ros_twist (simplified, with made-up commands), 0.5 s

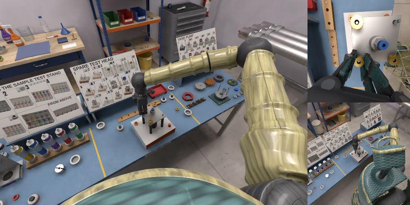R 679 -112 207, 0 0 -100, -100 4 0, 21. Head -16 48. Camera 126 -22 895, 64 -19 -74, -28 -96 0

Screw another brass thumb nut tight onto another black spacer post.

twist: {linear: {x: 0.000, y: 0.000, z: 0.000}, angular: {x: 0.00, y: 0.00, z: -0.04}}
gripper: {position: 0.034}
head: {pan: 0.00, tilt: 0.00}
